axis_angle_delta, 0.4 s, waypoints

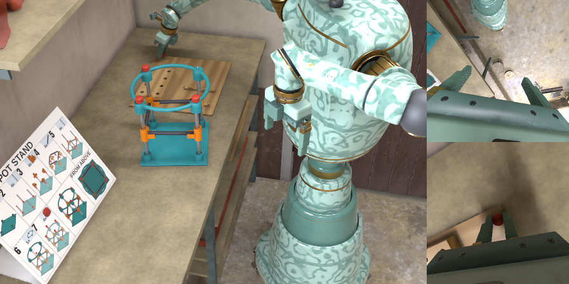R 330 -777 31, 24 -24 -94, -74 -67 -1, 23. L 313 252 379, 0 0 -100, -23 97 0, 110. Base. Camera 807 1109 1228, -26 -71 -66, -93 37 -4

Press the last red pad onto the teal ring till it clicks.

right position: 0.4 11.1 10.2; rotation: 0.00 0.01 -1.00 19.0; gripper: 0.0
left position: 0.0 0.0 0.0
